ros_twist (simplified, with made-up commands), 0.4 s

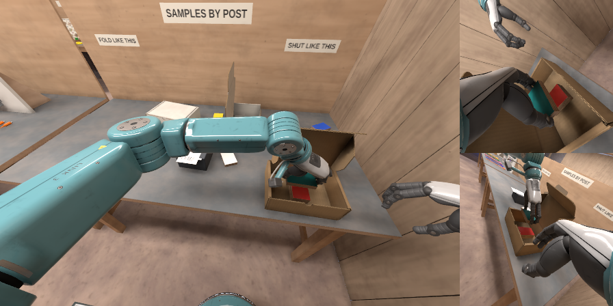R 388 -362 925, 0 25 -97, 71 68 18, 52, tips 15 13 124, 21 80 125, 4 80 125. L 486 -161 896, 34 0 -94, 2 100 1, 79, tips 15 -2 125, 21 -95 126, 4 -96 125. Base. Head 8 45. Camera 187 11 1273, 70 10 -71, 14 -99 0

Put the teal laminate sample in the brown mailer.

right_twist: {linear: {x: 0.000, y: 0.000, z: 0.000}, angular: {x: 0.00, y: 0.00, z: 0.00}}
right_gripper: {position: 0.052}
right_thumb: {thumb_x: 0.000, thumb_y: 0.000, thumb_z: 0.000}
right_index: {index_x: 0.000, index_y: 0.000, index_z: 0.000}
right_middle: {middle_x: 0.000, middle_y: 0.000, middle_z: 0.000}
left_twist: {linear: {x: 0.038, y: -0.055, z: -0.138}, angular: {x: -0.01, y: 0.01, z: -0.01}}
left_gripper: {position: 0.064}
left_thumb: {thumb_x: -0.003, thumb_y: 0.013, thumb_z: 0.004}
left_index: {index_x: -0.001, index_y: -0.007, index_z: 0.001}
left_middle: {middle_x: 0.000, middle_y: -0.003, middle_z: 0.001}
cmd_vel: {linear: {x: 0.000, y: 0.000}, angular: {z: 0.000}}
head: {pan: 0.00, tilt: 0.00}
